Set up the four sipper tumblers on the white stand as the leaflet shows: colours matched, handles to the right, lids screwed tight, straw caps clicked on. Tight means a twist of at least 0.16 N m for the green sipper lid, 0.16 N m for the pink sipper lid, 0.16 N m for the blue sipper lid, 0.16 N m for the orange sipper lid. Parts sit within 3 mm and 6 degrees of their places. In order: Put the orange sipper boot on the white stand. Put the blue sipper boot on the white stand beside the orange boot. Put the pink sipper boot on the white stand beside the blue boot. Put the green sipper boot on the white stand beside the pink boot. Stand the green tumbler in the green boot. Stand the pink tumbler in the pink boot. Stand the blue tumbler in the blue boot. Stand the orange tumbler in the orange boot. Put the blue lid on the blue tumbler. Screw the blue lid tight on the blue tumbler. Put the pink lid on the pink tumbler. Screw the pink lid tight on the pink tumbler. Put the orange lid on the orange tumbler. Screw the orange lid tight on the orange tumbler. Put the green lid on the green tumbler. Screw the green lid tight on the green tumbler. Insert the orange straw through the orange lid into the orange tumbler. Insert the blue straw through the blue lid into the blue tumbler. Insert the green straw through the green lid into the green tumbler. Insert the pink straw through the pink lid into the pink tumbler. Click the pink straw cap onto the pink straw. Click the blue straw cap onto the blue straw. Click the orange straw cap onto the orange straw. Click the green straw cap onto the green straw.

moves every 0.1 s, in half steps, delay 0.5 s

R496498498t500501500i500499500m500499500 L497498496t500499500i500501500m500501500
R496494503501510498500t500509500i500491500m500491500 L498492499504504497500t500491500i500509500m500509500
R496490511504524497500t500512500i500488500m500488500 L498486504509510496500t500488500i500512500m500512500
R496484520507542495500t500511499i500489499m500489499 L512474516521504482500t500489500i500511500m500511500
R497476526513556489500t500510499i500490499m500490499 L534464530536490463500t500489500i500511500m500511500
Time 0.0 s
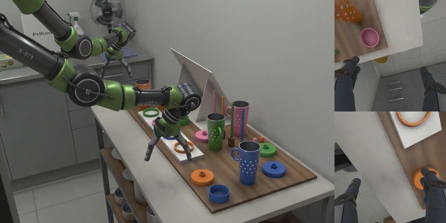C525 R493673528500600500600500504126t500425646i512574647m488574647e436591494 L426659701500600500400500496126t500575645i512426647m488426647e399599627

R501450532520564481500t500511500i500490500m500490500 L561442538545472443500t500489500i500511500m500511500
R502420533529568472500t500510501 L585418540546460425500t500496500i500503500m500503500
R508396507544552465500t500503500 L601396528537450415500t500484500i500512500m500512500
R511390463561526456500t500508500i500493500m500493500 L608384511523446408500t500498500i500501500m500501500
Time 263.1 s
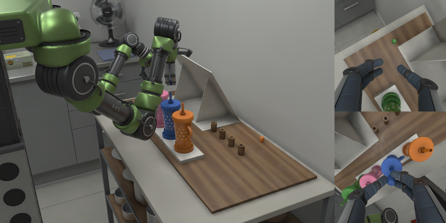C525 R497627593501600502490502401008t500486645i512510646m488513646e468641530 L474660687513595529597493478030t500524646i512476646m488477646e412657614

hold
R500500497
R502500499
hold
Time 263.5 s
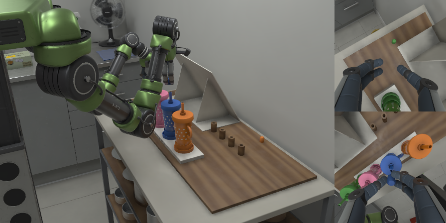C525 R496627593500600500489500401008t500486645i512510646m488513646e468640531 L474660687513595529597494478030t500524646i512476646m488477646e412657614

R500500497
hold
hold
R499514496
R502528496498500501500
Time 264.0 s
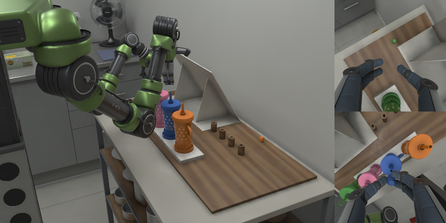C525 R496627593500600500490500401008t500486645i512510646m488513646e468640531 L474660687513595529597494478030t500524646i512476646m488477646e412657614

R503542495
R506544495498500501500
R503540495498500501500
R500532497
R497526497
R496520498
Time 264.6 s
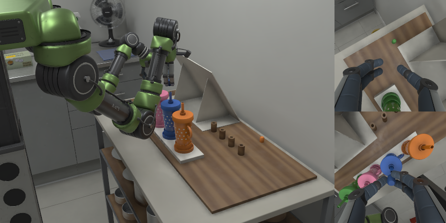C525 R496629593500600500490500401008t500486645i512510646m488513646e467641530 L474660687513595529597494478030t500524646i512476646m488477646e412657614

R497512497
hold
hold
Rt500504499i500497499m500496499
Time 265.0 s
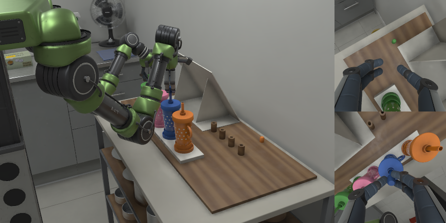C525 R497636593499600499490498401008t500486645i512510646m488513646e466644527 L474660687513595529597494478030t500524646i512476646m488477646e412657614

R500504497t500509497i500493497m500492497
Rt500514494i500489495m500488495
R499506496
R497508497
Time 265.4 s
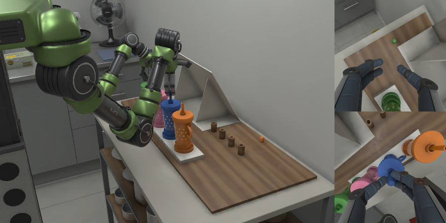C525 R497638593499600499490498401008t500486645i512510646m488513646e465646526 L474660687513595529597493478030t500524646i512476646m488477646e412657614

R497510497i500490496
R499514498
R500516497
hold
hold
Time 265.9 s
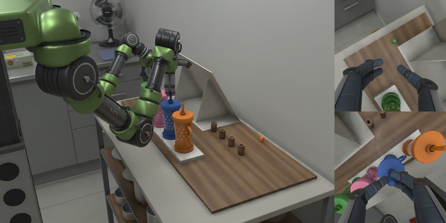C525 R497639593499600499490498401006t500488644i512509645m488512645e465646526 L474660687513595529597494478030t500524646i512476646m488477646e412657614

R499512496t500509496i500492497m500492497 L500498497
R499510496t500503499i500497499m500497499
Rt500499500i500501500m500501500
Rt500498500i500502500m500502500
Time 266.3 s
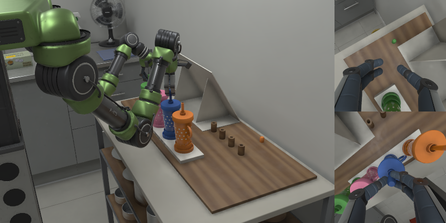C525 R497639593499600499490499401005t500488644i512509645m488512645e465646526 L474660687513595529597493478030t500524646i512476646m488477646e412657614

Rt500497500i500504500m500503500
Rt500496500i500504500m500504500
Rt500490501i500513501m500511501
R497494497t500492501i500511501
R497482497m500505501
R500464497502500499500
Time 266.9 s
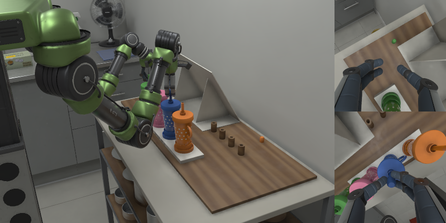C525 R497640593499600499490498401009t500486644i512510645m488514645e465646525 L474660687513595529597494478030t500524646i512476646m488477646e412657614

R508436494515502496500t500499500
R521418488526504491500t500497500i500503500m500502500
R559434477519504492500
R600470470503502495500
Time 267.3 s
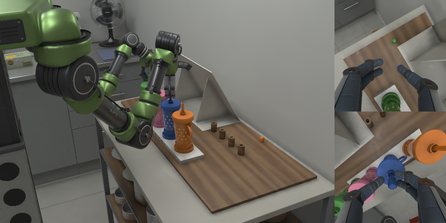C525 R497641593499600498490498401027t500478645i512520646m488522646e465647525 L474660687513595529597494478030t500524646i512476646m488477646e412657614

R630512469488502495500
R641538470484504493500
R641556472487506487500
R636564473492508484500
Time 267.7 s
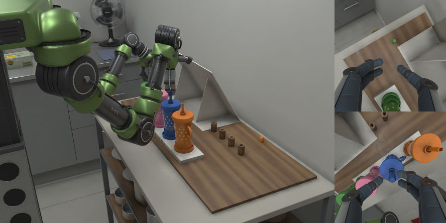C525 R498632593501600505489505401032t500475645i512524646m488524646e467644527 L474660687513595529597493478030t500524646i512476646m488477646e412657614

R632570474496512483500
R632574474498514481500
R632578477498516481500
R633582482498518481500
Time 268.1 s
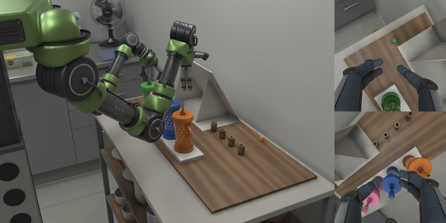C525 R517631589504600503487504401035t500473645i512526646m488526646e476640525 L474660687513595529597494478030t500524646i512476646m488477646e412657614

R631584486496518483500
R629586487494518484500
R626588490496518485500
R622592491497516487500
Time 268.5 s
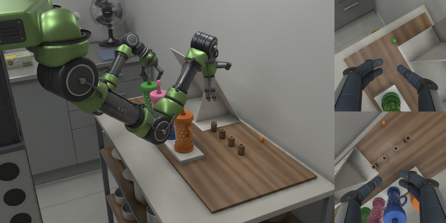C525 R540642585512599498482501402035t500473645i512526646m488526646e481640520 L474660687513595529597493478030t500524646i512476646m488477646e412657614

R613594493498512491500
R600590496
R571576498
R544558497
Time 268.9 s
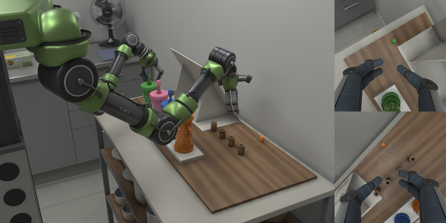C525 R562656582521598494472500404035t500473645i512526646m488526646e486638518 L474660687513595529597494478030t500524646i512476646m488477646e412657614

R520534499
hold
hold
hold
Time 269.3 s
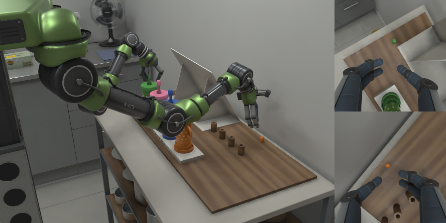C525 R582672582524596490465499406036t500473645i512526646m488526646e494630519 L474660687513595529597494478030t500524646i512476646m488477646e412657614

hold
R497516497
R497532497t500503500i500496500m500496500
R497546497t500504500
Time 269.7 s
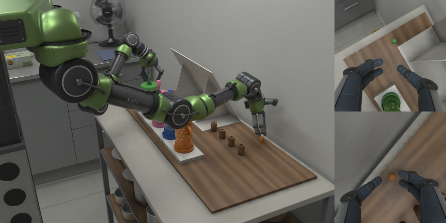C525 R588679582525596490464499407036t500473645i512526646m488526646e498625520 L474660687513595529597494478030t500524646i512476646m488477646e412657614

R499544498t500504500i500496500m500496500
R499532498t500504500i500496500m500496500
R497516497t500504500i500496500m500496500
Rt500504500i500496500m500496500
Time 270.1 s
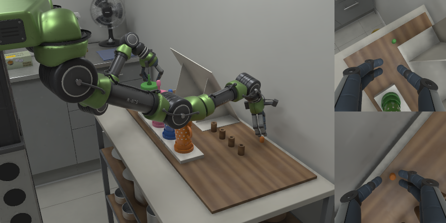C525 R588681582525596490464500407035t500473645i512526646m488526646e498625519 L474660687513595529597494478030t500524646i512476646m488477646e412657614

R496502495t500504500i500496500m500496500
Rt500504500i500496500m500496500
R497504497t500504500i500496500m500496500
Rt500504500i500496500m500496500
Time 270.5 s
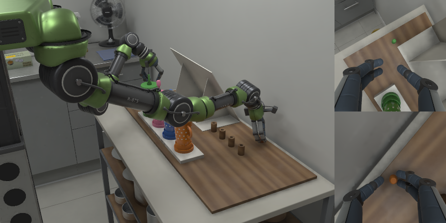C525 R588688582525596490464500407025t500478645i512521646m488520646e498623520 L474660687513595529597494478030t500524646i512476646m488477646e412657614

Rt500504500i500496500m500496500
Rt500504500i500496500
Rt500499500i500498500m500496500
Rt500501500i500499500m500499500
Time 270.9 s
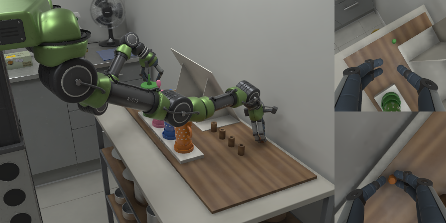C525 R588688582525596490464500407016t500483645i512516646m488517646e498623520 L474660687513595529597493478030t500524646i512476646m488477646e412657614

Rt500504498i500497498m500498499
R497500497t500508497i500495498m500496499 L499494498
R497490497t500509496i500494497m500494498e500486500 L499484498e500486500
R497472497t500507497i500494498e500468500 L499468498e500470500
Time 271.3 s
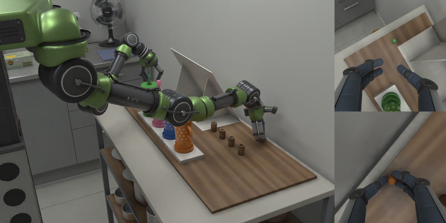C525 R588688582525596490464500407011t500487646i512513647m488516646e498623520 L474660687513595529597493478030t500524646i512476646m488477646e412657614

R497450497m500493498e500454500 L499448496e501454502
R496436495t500503499i500496499m500495499e500448500 L499436496e504446505
R495438494e501446502 L499438496e503446503
R498440494e501442502 L499440496e503446503
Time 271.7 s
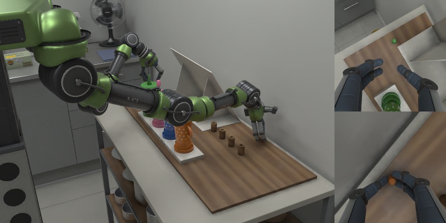C525 R588688582525596490464500407009t500488645i512512646m488516646e498623520 L474660687513595529597494478030t500524646i512476646m488477646e412657614

R499444496t500504499i500497499e504440502 L499446498e501446502
R499446496e504440502 L499446498e501448502
R497448497e503440503 L499450498e500448500
R497448497e503442503 L497448497e502448499
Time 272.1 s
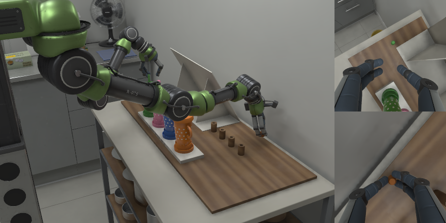C525 R588680582525596490464500407008t500488644i512512646m488515646e498618520 L474652687513595529597493478030t500524646i512476646m488477646e412651614

R497448497e503442503 L499448496e502450499
R497450497e503442503 L499450496e502450499
R497460497e505440503 L499460496e498452494
Re505452503 Le499466496
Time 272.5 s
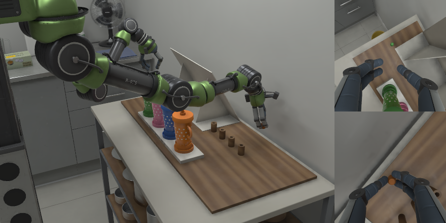C525 R588671582525596490464500407009t500488645i512511646m488515646e498610520 L474643687513595529597493478030t500524646i512476646m488477646e413642615

hold
hold
L499496498
hold
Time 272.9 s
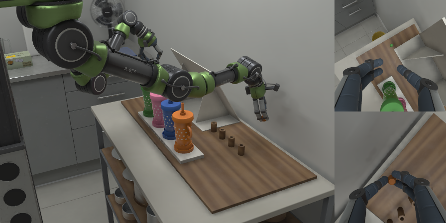C525 R588663582525596490464500407009t500488645i512511646m488515646e498601520 L474634687513595529597493478030t500524646i512476646m488477646e413634614

R496496495
hold
R492494494t500504499i500498500m500497499 L500502500500498500500t500503500i500497500m500497500
R486492493502498499500t500503499 L504514505497494500500
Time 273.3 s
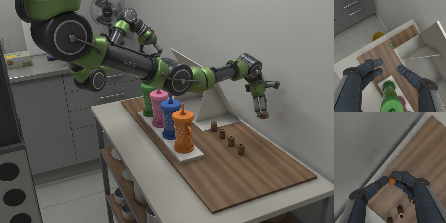C525 R588661582525596490464500407009t500488645i512511646m488515646e498596520 L474633687513595529597494478030t500524646i512476646m488477646e412630614

R468482490502494499500i500498499 L511538517493486501500t500503500i500498500
R443470487500490500500t500502499 L518566532487476500500
R414456480500484500500i500499499m500498499 L525592547483464501500
R387444476500478500500t500503499m500497499 L527612555477454503500
